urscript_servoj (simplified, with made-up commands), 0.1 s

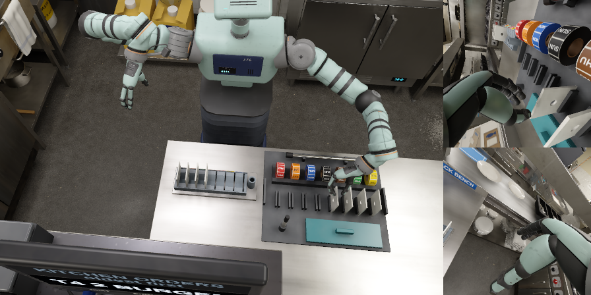R joints 132 95 -75 118 -131 131 -157, 396 -299 363, 0 0 -100, 92 -39 0, 81, tips 13 -10 103, 18 89 104, 3 90 105. L joints 44 67 -9 84 129 -93 -59, 566 369 121, 52 -1 -85, 1 100 -1, 17, tips 13 -25 105, 20 -54 105, 6 -54 105. Torso joints 231. Base. Camera 1071 10 1249, -50 -4 -87, -8 100 0
right: servoj([2.2954, 1.6561, -1.3064, 2.0526, -2.2833, 2.2833, -2.7385])
right: rq_move(0)
right: set_thumb([0.013, -0.010, 0.103])
right: set_index([0.018, 0.089, 0.104])
right: set_middle([0.003, 0.090, 0.105])
left: servoj([0.7679, 1.1615, -0.1511, 1.4580, 2.2481, -1.6277, -1.0287])
left: rq_move(202)
left: set_thumb([0.013, -0.025, 0.105])
left: set_index([0.020, -0.054, 0.105])
left: set_middle([0.006, -0.054, 0.105])
set_torso([0.231])
set_base([0.000, 0.000, 0.0000])

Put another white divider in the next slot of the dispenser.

right: servoj([2.2947, 1.6553, -1.3066, 2.0519, -2.2833, 2.2829, -2.7381])
left: servoj([0.7322, 1.1421, -0.1424, 1.4526, 2.2257, -1.6073, -1.0677])
left: rq_move(214)
left: set_thumb([0.013, -0.028, 0.105])
left: set_index([0.020, -0.051, 0.105])
left: set_middle([0.006, -0.052, 0.105])
set_base([0.000, 0.000, -0.0001])
